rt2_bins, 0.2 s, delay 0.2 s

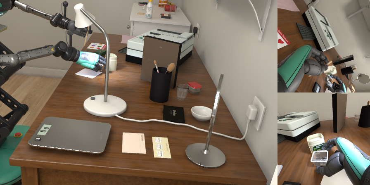R 547 36 22, 30 68 -67, 95 -24 18, 55, tips 15 12 124, 24 82 126, 6 82 125, -10 40 66, -21 39 60. L 453 243 142, 54 -84 -3, -82 -53 23, 0, tips 14 -41 124, 24 -53 125, 5 -53 125, -11 -43 56, -22 -42 51. Base. Camera 737 -1382 529, 1 91 -41, 100 3 9

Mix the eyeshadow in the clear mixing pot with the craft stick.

0 128 128 128 128 128 128 147 128 130 128 128 125 128 128 125 128 128 128 128 128 128 128 128 128 128 128 128 128 255 128 128 128 128 128 128 128 128 128 128 128 128 128 128 128 128 128 128
